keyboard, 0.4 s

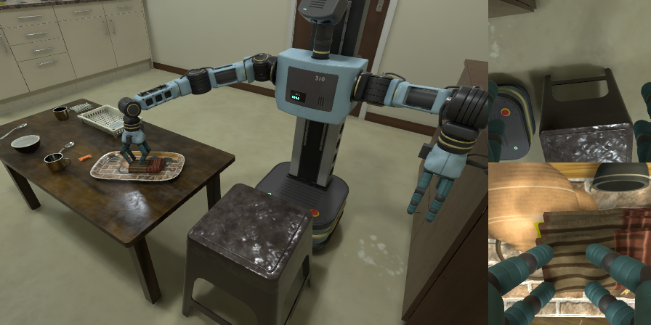R -435 657 954, -4 99 -12, 100 4 -7, 25, tips 18 -21 131, 19 21 131, -19 21 131, -19 -21 131. L 427 427 483, 0 100 0, -61 0 -79, 112, tips 19 66 131, 19 -66 131, -19 -66 131, -19 66 131. Camera 705, 1 57 82, 100 -1 0

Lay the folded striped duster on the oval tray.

R> f6 x1 thumb 0 2 -1 index 0 -2 -1 middle 0 -2 -1 ring 0 2 -1
